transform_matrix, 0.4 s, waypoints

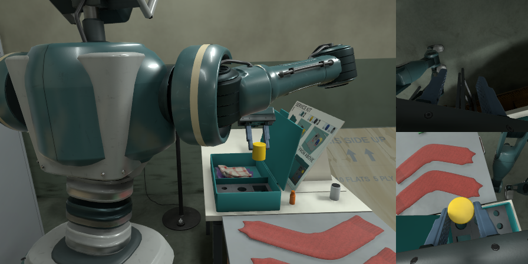R 365 -284 1040, -55 -18 -82, -31 95 0, 39. L 331 270 1020, 0 -1 -100, 96 -27 0, 51. Base. Camera -405 -339 1309, 91 30 -28, 30 -95 -3
right matrix: -0.778 -0.311 -0.546 0.365 -0.256 0.950 -0.177 -0.284 0.574 0.003 -0.819 1.040; gripper: 0.039
left matrix: 0.268 0.963 0.000 0.331 0.963 -0.268 -0.007 0.270 -0.007 0.002 -1.000 1.020; gripper: 0.051
base: 0.000 0.000 0.000

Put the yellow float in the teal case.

right matrix: -0.595 -0.693 -0.408 0.408 -0.568 0.721 -0.396 -0.264 0.569 -0.004 -0.823 0.970; gripper: 0.033
left matrix: 0.268 0.963 0.000 0.331 0.963 -0.268 -0.008 0.270 -0.008 0.002 -1.000 1.020
